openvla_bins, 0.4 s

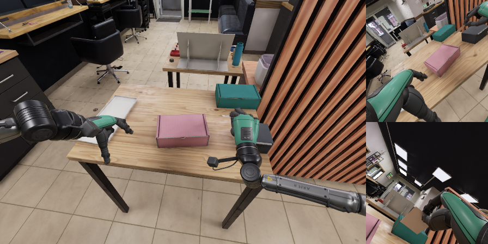R 183 -15 582, 7 -30 95, 3 -95 -31, 0, tips 16 43 123, 22 53 125, 9 52 125, -10 43 56, -22 42 51. L -200 69 499, 17 73 67, -31 68 -66, 96, tips 15 12 123, 24 -105 124, 6 -107 125, -10 -40 66, -22 -39 60. Base. Head 0 43. Camera 578, 0 -70 -71

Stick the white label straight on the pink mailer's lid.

58 114 142 128 120 120 0 128 128 128 128 128 128 128 128 128 128 128 128 128 128 128 128 128 128 128 128 128 255 128 128 128 128 128 128 128 128 128 128 128 128 128 128 128 128 128 128 128 128
